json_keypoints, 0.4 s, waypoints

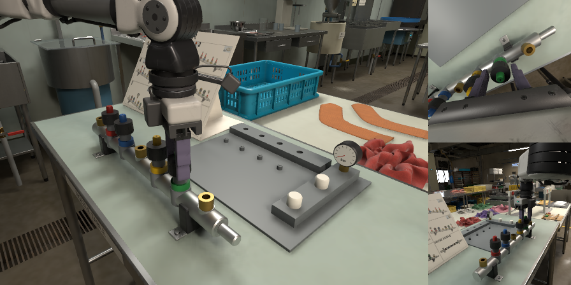R 542 -33 109, -1 0 -100, -49 -87 0, 49. Base. Camera 262 -335 351, 70 56 -45, 63 -78 1
{"arm": {"points": [542.2, -33.9, 228.6, 558.3, -3.4, 108.6, 524.7, -63.5, 108.6]}, "base": [0.0, 0.0, 0.000]}

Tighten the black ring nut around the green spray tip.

{"arm": {"points": [542.6, -33.7, 228.7, 526.6, -2.5, 108.8, 557.1, -64.2, 108.5]}}
